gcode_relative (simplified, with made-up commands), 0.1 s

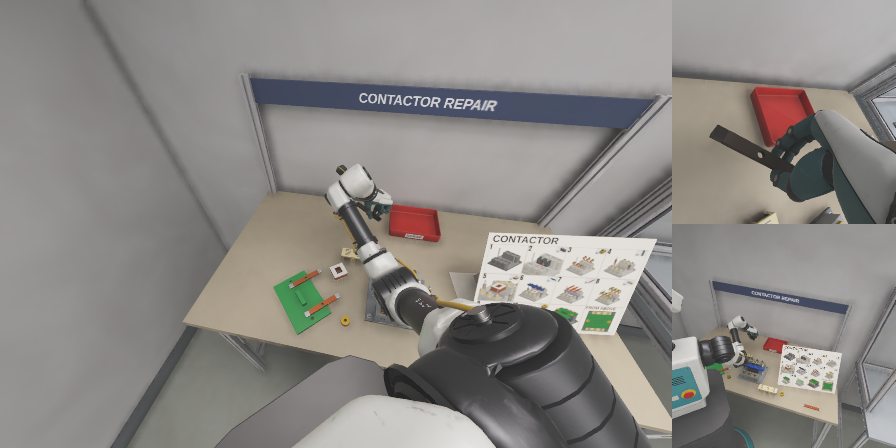R 487 -467 154, 0 0 -100, 4 -100 0, 10, tips 15 33 124, 25 58 126, 7 59 125, -10 43 56, -22 41 50. Base. Head -32 46. Camera 61 -48 708, 59 -36 -72, -52 -85 0

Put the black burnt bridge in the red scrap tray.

G91 G1 X-1.9 Y-7.9 Z-1.4 A-0.4 B0.4 C1.5 S0.0
